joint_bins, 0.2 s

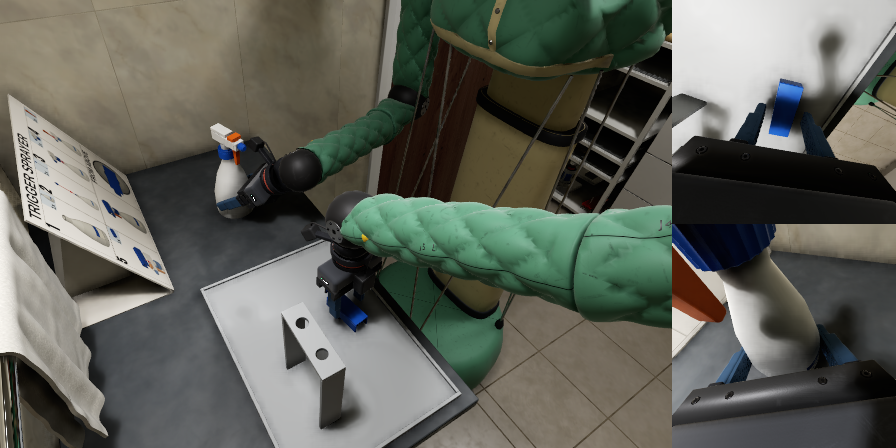R joints -7 4 -22 109 -53 -84 74, 604 -216 44, 49 -67 -56, -81 -59 0, 82. L joints 73 44 -118 115 58 -61 0, 554 178 44, 0 0 -100, -99 -14 0, 50. Torso joints 901. Camera 851 546 693, -42 -59 -69, -83 55 4

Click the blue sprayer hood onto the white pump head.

128 128 128 128 128 128 128 168 125 126 127 124 126 131 128 116 128
